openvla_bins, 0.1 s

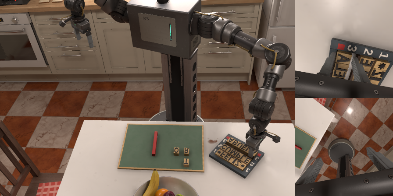R -324 -294 1594, 10 74 66, -66 -45 60, 110. L 506 255 1465, 11 74 66, -69 54 -49, 41. Camera 1999, -10 -74 -66

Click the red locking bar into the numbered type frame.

128 128 128 128 128 128 255 124 125 125 128 129 129 95
